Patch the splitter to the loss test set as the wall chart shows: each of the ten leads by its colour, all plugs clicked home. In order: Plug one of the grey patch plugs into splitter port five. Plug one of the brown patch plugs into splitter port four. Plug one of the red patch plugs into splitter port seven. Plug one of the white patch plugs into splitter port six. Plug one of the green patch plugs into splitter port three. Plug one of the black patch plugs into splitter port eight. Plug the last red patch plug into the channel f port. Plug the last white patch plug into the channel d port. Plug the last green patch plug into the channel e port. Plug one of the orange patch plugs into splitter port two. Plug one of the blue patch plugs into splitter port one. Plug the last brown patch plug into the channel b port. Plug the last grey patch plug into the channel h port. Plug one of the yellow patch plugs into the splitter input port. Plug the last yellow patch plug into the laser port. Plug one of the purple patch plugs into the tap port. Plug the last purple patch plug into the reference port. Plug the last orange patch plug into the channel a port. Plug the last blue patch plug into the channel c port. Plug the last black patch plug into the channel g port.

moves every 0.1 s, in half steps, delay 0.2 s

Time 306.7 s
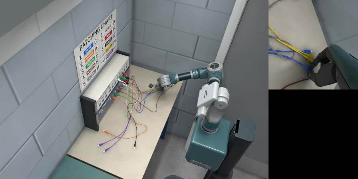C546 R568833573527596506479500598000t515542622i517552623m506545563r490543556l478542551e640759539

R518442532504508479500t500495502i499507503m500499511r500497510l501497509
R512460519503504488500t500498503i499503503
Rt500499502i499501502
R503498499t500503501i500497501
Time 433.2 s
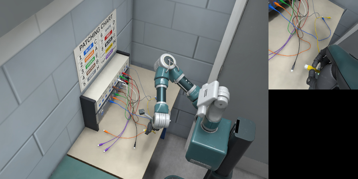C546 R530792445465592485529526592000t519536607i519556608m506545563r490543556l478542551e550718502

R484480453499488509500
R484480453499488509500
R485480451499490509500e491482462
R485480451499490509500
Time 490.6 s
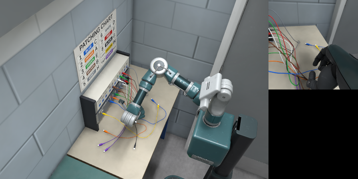C546 R517806494480584550587491549006t517532606i518562608m506543574r491540566l479539559e547724509

R588528551500544500500
R583532552500544500500
R578538557501544498500
R569544560501542498500e562536556
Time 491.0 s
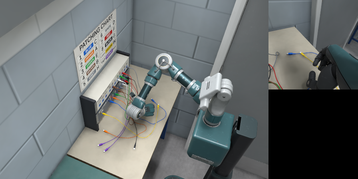C546 R534811504495584554597492522006t517532606i518562608m506543574r491540566l479539559e555726518

R562550563498538499500
R555556559500534500500
R546558551500530500500
R532554536500520500500
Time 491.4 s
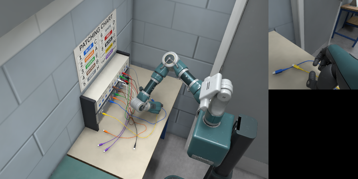C546 R552822519514584552599491488006t517532606i518562608m506543574r491540566l479539559e570735532

R516544517500510500500e516542512
R507528504500504500500e513538510
hold
R501502498
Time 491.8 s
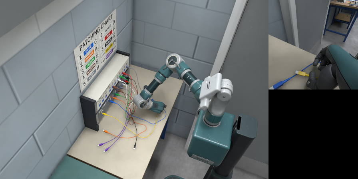C546 R558832525520584550597491476006t517532606i518562608m506543574r491540566l479539559e574741534

hold
hold
hold
R502508508500490500500
R503520518500482500500
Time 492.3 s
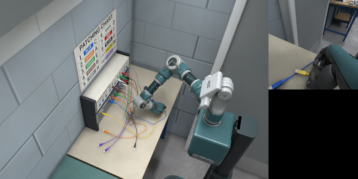C546 R558833526521584550596491475006t517532606i518562608m506543574r491540566l479539559e574743535

R502528520502482501500
R501528517502486501500
R502524515e509520505
R503516514499496502500e516522508
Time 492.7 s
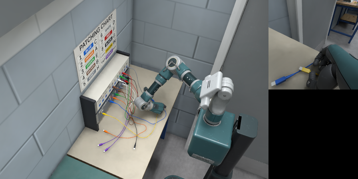C546 R558837529516584551598491484006t517532606i518562608m506543574r491540566l479539559e574745535

R502506508
R501502503500500500500
Rt500499501
hold
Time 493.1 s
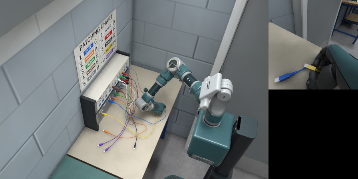C546 R558841532513585552599492488005t518533605i518562608m506543574r491540566l479539559e576748536

Rt499498502
hold
hold
Rt499497502
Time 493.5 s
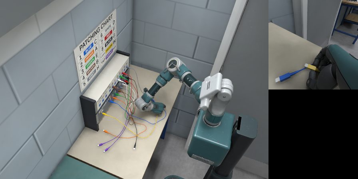C546 R558841532513585552599492488005t518533605i518562608m506543574r491540566l479539559e576748536

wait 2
Rt500503501i501495500
hold
Ri501494500
Rt499499500i500499499
Rt499500499i500497498m500500499
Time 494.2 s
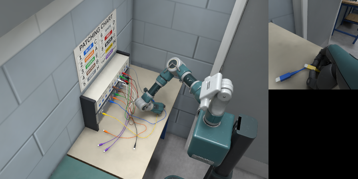C546 R558841532513585552599492488000t518535606i519558609m506543574r491540566l479539559e576748536

Rt500503498i501494496m500500497r500500497l500500497
Rt500506497i501493496
Rm500500497
Rt500504499i501495498m500500497r500500497l501501498
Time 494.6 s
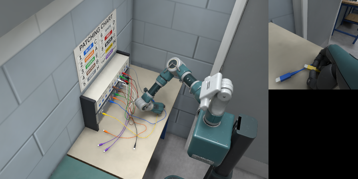C546 R558841532513585552599492488000t518535605i519557608m506543572r491540564l479539558e576748536

R502500497t500502500i501496499m500500497l501501498
Ri501496498m500500497r499500497l500501498
R502502497t500504499i501495497m500500497r499500497l500500498
Ri501494497m500500497l500500498
Rt499506498m500500497r500501498l500501498
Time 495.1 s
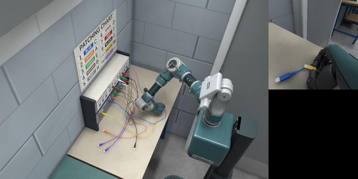C546 R558841532513585552599492488000t519535605i519556608m506543568r490540560l479540554e576748536

Ri501493496r500501498l500501498
Rt499507497i501492495m500501498
Rr500501499
hold
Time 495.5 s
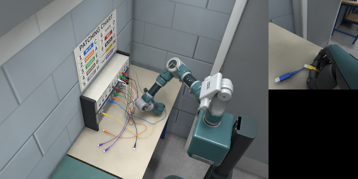C546 R558841532513585552599492488000t519535605i519556608m506543565r490541558l478541552e576748536

Rm500501499r500501499
R501498498t500511495i502488493r500502499
R501494498t500513494i503487492
R501482498t500511495i501488493
R502464497t500508497i498492495l500501499
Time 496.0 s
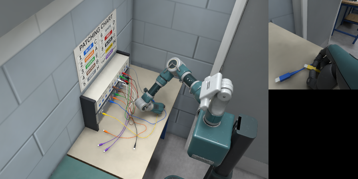C546 R558841532513585552599492488000t519536605i520556608m506545563r490542556l478541551e576748536

R497444489500496500500t501506498i501493496
R491428476500490500500
R481420458503482499500
R472420441503474499500t501508497i501491495
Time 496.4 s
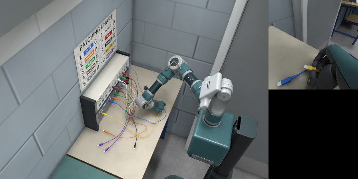C546 R558834532513585551599492489000t517536606i519556609m506545563r490543556l478542551e578744537

R464424432501470498500t501509496i501490494
R457430432501468498500t501510495i501489493e451460468
R449436434500466500500t502512494i502487492e447456463
R441440436500464500500t501511495i502488493e439442449
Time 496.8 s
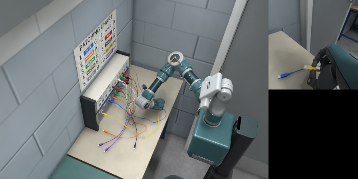C546 R552817521504585553599492507000t518536606i519556609m506545563r490543556l478542551e574736534

R435444437500464500500t501506497i502492495e438436439
R429448440500464500500e442432430
R426450441500462500500e452446436
R426452441500462500500e459448433
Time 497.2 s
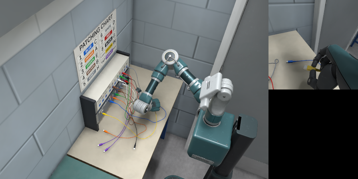C546 R537803506488585552593492535000t517536606i520556609m506545563r490543556l478542551e559721520

R426452444500462500500e468446434
R425450443502462501500e473454440
R424454445502462501500e479470450
R418460450499464502500e483480459
